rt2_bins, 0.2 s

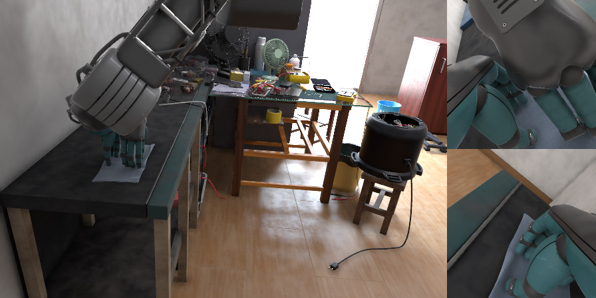R 290 8 640, 0 0 -100, -3 100 0, 37, tips 15 20 124, 21 72 126, 4 72 125, -12 74 121. L 370 2 641, 0 -1 -100, -3 100 -1, 37, tips 15 -21 124, 21 -73 125, 4 -73 125, -13 -73 122. Base. Camera 57 886 1097, -1 -91 -42, -100 -2 6

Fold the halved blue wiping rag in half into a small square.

0 128 128 128 128 128 128 153 128 129 128 127 129 128 128 129 129 128 128 128 128 128 126 128 128 128 155 128 128 128 128 128 128 129 128 128 128 129 128 128 128 128
